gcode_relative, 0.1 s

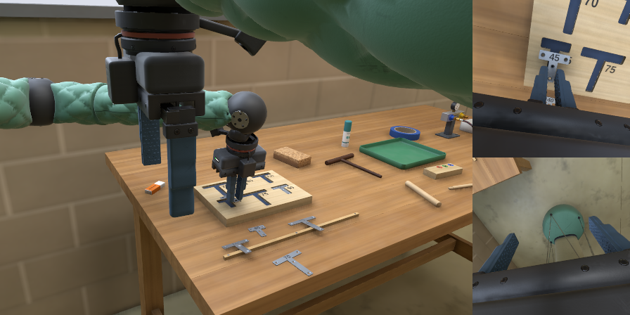R 542 34 305, 0 0 -100, 0 -100 0, 110. L 791 402 55, -1 15 -99, 100 9 0, 12. Camera 464 -303 461, 39 84 -37, 91 -41 3

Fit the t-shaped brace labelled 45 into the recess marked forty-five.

T2 G91 G1 X-0.2 Y2.8 Z-0.8 A0.0 B0.0 C0.0 S9.4
